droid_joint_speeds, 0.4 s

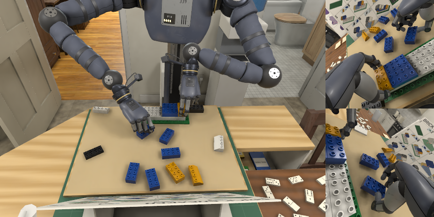R joints 80 40 -116 105 -144 17 -135, 498 -47 31, 10 17 -98, 53 82 20, 20, tips 16 23 106, 17 71 107, 6 43 75, -10 41 66, -21 39 59. L joints 40 33 -79 136 10 -107 95, 364 80 61, -1 -7 -100, -98 -20 2, 57, tips 15 -11 124, 24 -83 125, 6 -83 125, -10 -43 56, -22 -42 51. Torso joints 787. Base. Camera 1032 123 618, -75 -14 -65, -20 98 2

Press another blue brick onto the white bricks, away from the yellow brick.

[-0.04, -0.03, 0.01, -0.05, 0.00, -0.01, -0.02, 0.80, 0.000, 0.000, 0.000, 0.000, 0.000, 0.000, 0.000, 0.000, 0.000, 0.000, 0.000, 0.000, 0.000, 0.000, 0.000, 0.01, -0.07, -0.12, -0.14, -0.11, -0.07, -0.05, 0.56, 0.000, 0.000, 0.000, 0.000, 0.000, 0.000, 0.000, 0.000, 0.000, 0.000, 0.000, 0.000, 0.000, 0.000, 0.000, 0.000, 0.000, 0.000, 0.000]
